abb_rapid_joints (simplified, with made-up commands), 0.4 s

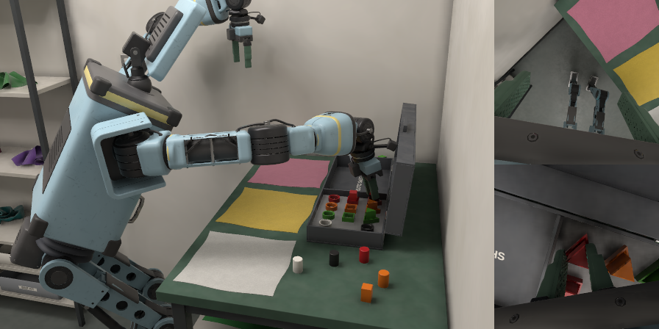R joints 127 31 -106 53 95 -69 30, 725 -320 66, 26 -3 -96, -13 -99 0, 24. L joints 169 27 -111 73 129 -106 44, 518 193 392, 1 0 -100, 0 -100 0, 110. Torso joints 345. Base. Camera -47 -1478 718, 30 88 -37, 94 -34 -5
T_ROB_R: MoveAbsJ [127.5,30.5,-106.3,53.1,94.6,-69.3,30.2], v10, fine, tool0;
T_ROB_R: g_MoveTo 24.4;
T_ROB_L: MoveAbsJ [169.3,26.7,-110.6,72.7,129.0,-105.6,43.7], v10, fine, tool0;
T_ROB_L: g_MoveTo 110.0;
Set_torso [344.7];
Set_base [0.0,0.0,0.0];

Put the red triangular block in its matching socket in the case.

T_ROB_R: MoveAbsJ [127.1,30.5,-106.3,53.2,94.3,-68.9,30.4], v10, fine, tool0;
T_ROB_R: g_MoveTo 18.5;
T_ROB_L: MoveAbsJ [169.3,26.6,-110.5,72.6,129.0,-105.6,43.6], v10, fine, tool0;
